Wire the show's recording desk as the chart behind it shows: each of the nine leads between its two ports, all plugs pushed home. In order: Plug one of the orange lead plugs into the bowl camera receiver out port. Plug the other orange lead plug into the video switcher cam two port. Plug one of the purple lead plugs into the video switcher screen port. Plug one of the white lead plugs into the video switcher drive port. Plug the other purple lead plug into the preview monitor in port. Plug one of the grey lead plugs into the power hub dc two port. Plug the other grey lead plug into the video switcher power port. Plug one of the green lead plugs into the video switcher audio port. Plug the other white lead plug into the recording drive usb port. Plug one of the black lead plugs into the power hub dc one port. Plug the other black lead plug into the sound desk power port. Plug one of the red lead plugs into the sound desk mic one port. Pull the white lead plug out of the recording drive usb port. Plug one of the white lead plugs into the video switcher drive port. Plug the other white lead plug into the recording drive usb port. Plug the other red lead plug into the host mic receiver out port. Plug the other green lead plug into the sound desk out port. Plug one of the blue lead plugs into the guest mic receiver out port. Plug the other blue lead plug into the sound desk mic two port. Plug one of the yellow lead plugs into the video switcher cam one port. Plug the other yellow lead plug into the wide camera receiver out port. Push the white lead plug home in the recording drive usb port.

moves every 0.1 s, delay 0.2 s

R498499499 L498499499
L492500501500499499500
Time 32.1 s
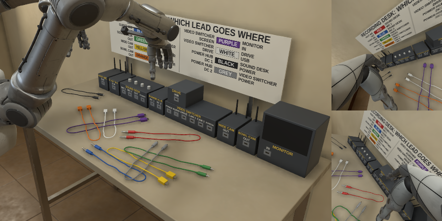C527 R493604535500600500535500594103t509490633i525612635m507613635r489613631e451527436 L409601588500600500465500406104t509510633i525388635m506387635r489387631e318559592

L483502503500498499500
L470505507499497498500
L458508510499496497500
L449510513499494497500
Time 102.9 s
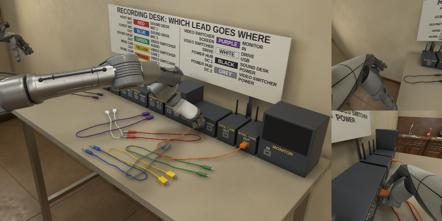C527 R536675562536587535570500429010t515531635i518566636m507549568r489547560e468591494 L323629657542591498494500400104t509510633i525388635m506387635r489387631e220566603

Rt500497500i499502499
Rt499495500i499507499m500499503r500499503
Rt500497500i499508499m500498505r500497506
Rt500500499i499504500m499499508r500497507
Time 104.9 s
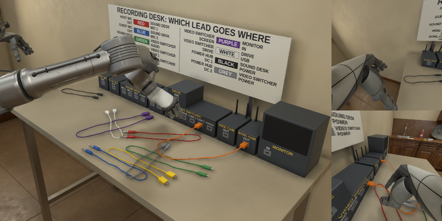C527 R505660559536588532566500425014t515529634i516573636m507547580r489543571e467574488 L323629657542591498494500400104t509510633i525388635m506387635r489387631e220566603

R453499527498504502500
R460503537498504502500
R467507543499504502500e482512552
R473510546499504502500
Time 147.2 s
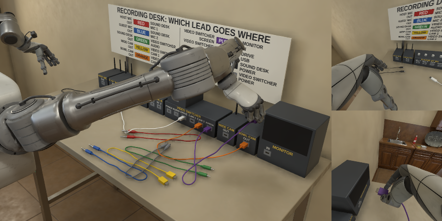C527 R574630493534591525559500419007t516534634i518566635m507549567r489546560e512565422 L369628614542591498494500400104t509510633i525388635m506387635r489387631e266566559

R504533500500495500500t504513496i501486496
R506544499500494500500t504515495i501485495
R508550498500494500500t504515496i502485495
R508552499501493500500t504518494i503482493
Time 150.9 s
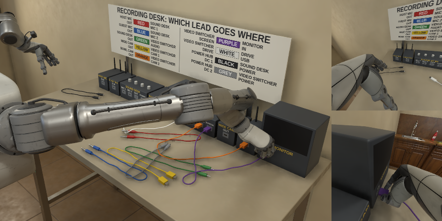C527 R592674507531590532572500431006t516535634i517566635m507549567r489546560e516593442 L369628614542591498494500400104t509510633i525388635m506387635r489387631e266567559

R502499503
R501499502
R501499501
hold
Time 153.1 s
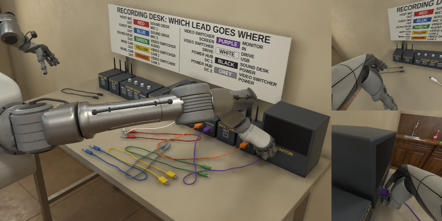C527 R592674508531589532572500431013t515529634i516572635m507546576r489544570e516593442 L369629614542591498494500400104t509510633i525388635m506387635r489387631e266566559

R489476487m500501502
R480474482m500501502
R469477478
R461482478500498501500
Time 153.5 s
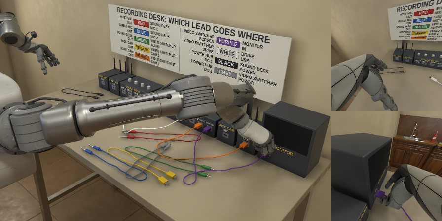C527 R587666504531589533572500431014t515529634i516572635m507546579r489544571e516584435 L369629614542591498494500400104t509510633i525388635m506387635r489387631e266566559

R455487478499497501500
R452490479499497501500
R456492482499498501500m500500501
R463494484499498502500
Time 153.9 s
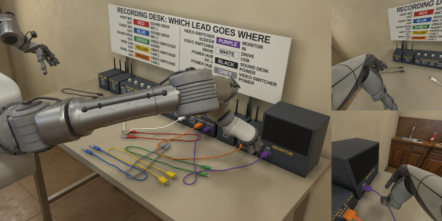C527 R570660495530589534575500433014t515529634i516572635m507547579r489543571e515575422 L369629614542591498494500400104t509510633i525388635m506387635r489387631e266566559

R472495488
R479496491499499501500
R486497494
R490498495
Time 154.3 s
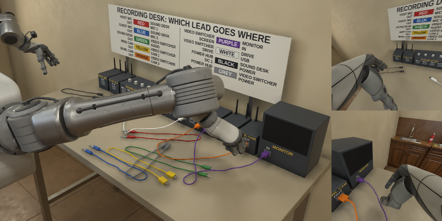C527 R557658490529590534576500435014t515529634i516572635m507546580r489543571e514572415 L369629614542591498494500400104t509510633i525388635m506387635r489387631e266567559

R493498497500499501500
R495498498
hold
hold
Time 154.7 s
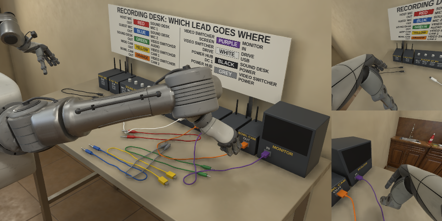C527 R554657489528590534576500436014t515529634i516572635m507546580r489543571e513572413 L369629614542591498494500400104t509510633i525388635m506387635r489387631e266567559

hold
Rt500499500i500502500
Rt498491502i499512502
Rt496477502i499526502
Rt495467500i500530500
Rt496473498i501526497
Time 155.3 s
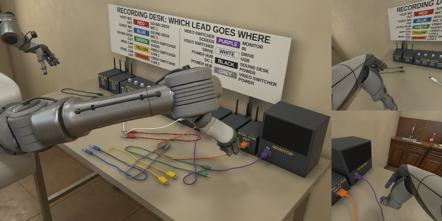C527 R554657489528590533577500436023t514524635i515580637m507547580r489543571e513572413 L369629614542591498494500400104t509510633i525388635m506387635r489387631e266567559

Rt497483497i501515497
Rt499492498i501507498
hold
hold
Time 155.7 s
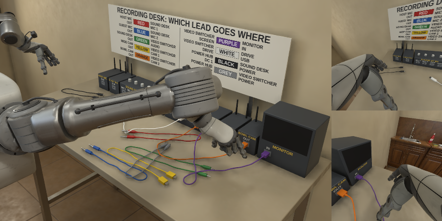C527 R554657489528590533577500436070t509492634i516611635m507547580r489543571e513572413 L369629614542591498494500400104t509510633i525388635m506387635r489387631e266567559

R490502495t501506501i500497501
R480506491500499500500t502509501i500494500
R467510485500498500500t502511500i500491500e499499494
R458512482500498500500t502510500i500491499e499499495
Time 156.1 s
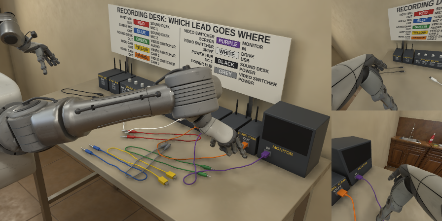C527 R552658488527590534577501436068t509493634i516608636m507547580r489543571e513572412 L369629614542591498494500400104t509510633i525388635m506387635r489387631e266567559

R451514480499498500500t502510498i500491498e500501497
R451517480499497501500t502510495i500490495e501505500
R459523484499497501500t503510492i500490492
R470528489t503510490i500490490
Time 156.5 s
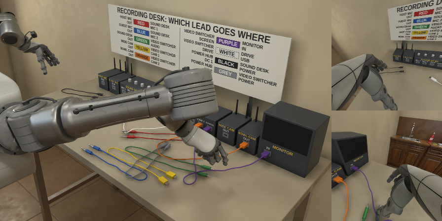C527 R534663480527590534579500438047t512507633i517595634m507547580r489543571e513572409 L369629614542591498494500400104t509510633i525388635m506387635r489387631e266567559

R483528495t502510493i500491493
R493522499t502510497i501491497
R499516501t501507499i501490499
R500511500i501489500
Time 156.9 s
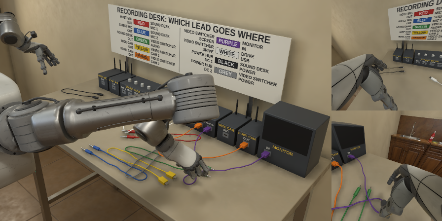C527 R524674477526590534580500440027t515520623i517581624m507547580r489543571e515578415 L369629614542591498494500400104t509510633i525388635m506387635r489387631e266566559

R500507500t500503500i500495500
R500504500t500503500i500495500
Rt501505500i501496500
R500499499500499500500t501505500
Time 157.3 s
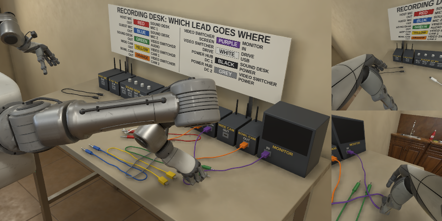C527 R524679478525591534580500440016t516526622i518571624m507547580r489543571e516580417 L369629614542591498494500400104t509510633i525388635m506387635r489387631e266566559

Rt501505500i500498500
Rt500502500
R500501499t500504499i500495498m500500499
R501505501t500503500i500499500m499500500
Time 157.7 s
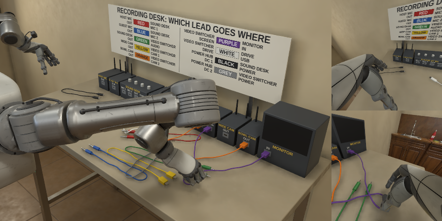C527 R524679478525591534580500441008t517532622i518567624m507547580r489543571e516580416 L369629614542591498494500400104t509510633i525388635m506387635r489387631e266566559

R502509503t500504499i500497499
R503512504t500508498i501493498m500500497r500500497
R503513504t500501500i500499500m500501500r500500501
R503511503i500503501r500500501
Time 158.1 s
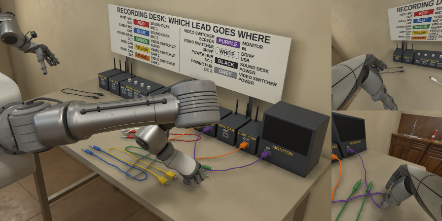C527 R524682479525591534580500441003t517536622i519564623m506546580r489543571e516582419 L369629614542591498494500400104t509510633i525388635m506387635r489387631e266566559

R503508502i499505502
R501505501t500498501m500500501
R500503500
R500502500
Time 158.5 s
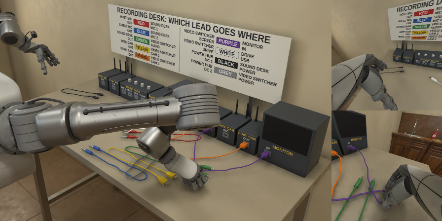C527 R526686480525591534580500441003t517537622i519565623m507547580r489543571e517585421 L369629614542591498494500400104t509510633i525388635m506387635r489387631e266566559

hold
hold
Rt500502501i500497501
Rt500504501i500496501
Ri500496501
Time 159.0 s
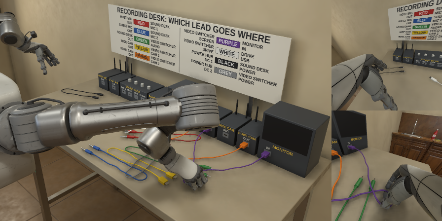C527 R526686480525591534580500441003t517537622i519565623m507547580r489543571e517585421 L369629614542591498494500400104t509510633i525388635m506387635r489387631e266566559

Rt501505500i501495500
Rt501505500i501495500
hold
Rt501504500i500496500
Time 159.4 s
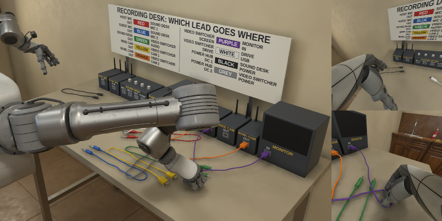C527 R526686481525591534581500441000t518542622i520559623m507547580r489543571e517585421 L369629614542591498494500400104t509510633i525388635m506387635r489387631e266566559

Rt501505500i500495500
hold
Rt501505498i501495498
Rt502514494i503487493m500500497r500500497
Rt503521489i504480487
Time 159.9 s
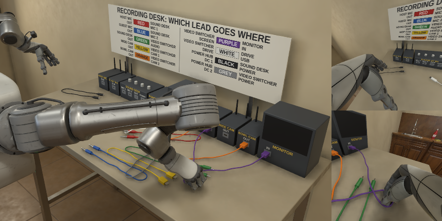C527 R526686481525591534581500441000t518543623i520558624m507547580r489543571e517585421 L369629614542591498494500400104t509510633i525388635m506387635r489387631e266566559

Rt502522489i501480486m500500496r500500497
Rt502521490i498482488m500500497r500500497
Rt502521490m500500497r500500497
R500502499t502522490i502482488m500500497r500500497
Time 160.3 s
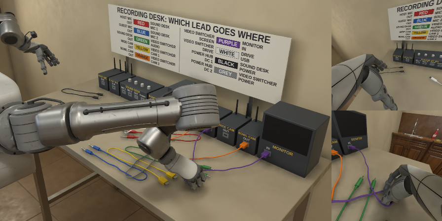C527 R526686481525591534581500441000t519545622i522554623m507547575r489544567e517585421 L369629614542591498494500400104t509510633i525388635m506387635r489387631e266566559

Rt502522490m500500497r500501497
Rt503522489m500500497r500501497
R501497501500497500500t503522489m500500497r500501497e499495501
R503490503500492500500t503523489m500500497
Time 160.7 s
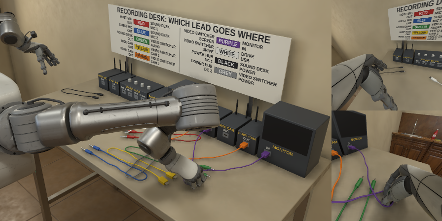C527 R526686481525591534580500441000t519544622i521554623m507547572r489544563e517585421 L369629614542591498494500400104t509510633i525388635m506387635r489387631e266566559

R506481506500486500500t503523489m500501497r500501498
R507474508500482500500t502518493i502488492
R510473508500480500500t502513495i501492495m500501498r500501499
R513475507501480500500t502515494i502490494m500501499r500501499
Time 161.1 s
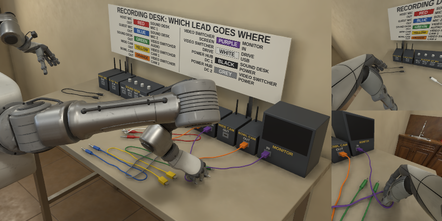C527 R528680484519591538590500456000t518543623i521554623m507548568r489545561e515579415 L369629614542591498494500400104t509510633i525388635m506387635r489387631e266567559

R518478506501479500500t502519491i502487492
R523482505501479500500t503521490i503484490
R528487502500480500500t503523489i504483489
R532491500500480500500t503524487i504481487m500500501e492492479
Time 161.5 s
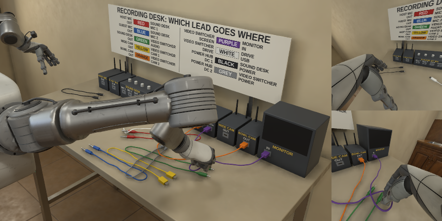C527 R534671487507591541599500484000t518543624i520555624m507549567r489546560e512573402 L369629614542591498494500400104t509510633i525388635m506387635r489387631e266567559

R533496500501479500500t503525487i504480487
R532501501501479500500t503525487
R531508500501480501500t503525487
R528515500501480501500t503525486i504480486e506507512
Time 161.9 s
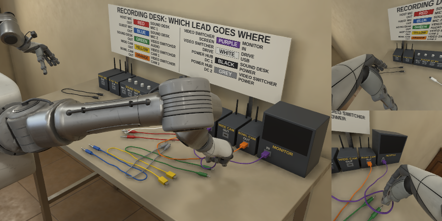C527 R547670488494591541599500513000t518544624i520555624m507549568r489546560e509571396 L369628614542591498494500400104t509510633i525388635m506387635r489387631e266567559

R521518501501482501500t503525487e507510513
R517515502502488499500t503525487
R517511502502492498500t503525487
R514512500502492499500t503525487
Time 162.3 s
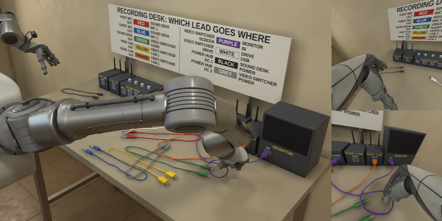C527 R556676489483591538593501537000t518544624i520555624m507549568r489546560e512575401 L369629614542591498494500400104t509510633i525388635m506387635r489387631e266567559

R513513497501491500500t503525486
R512513498502491500500t503525486
R509512502502492500500t503525486e500545489
R506511502502494500500t503525486e498543491 Le501503503
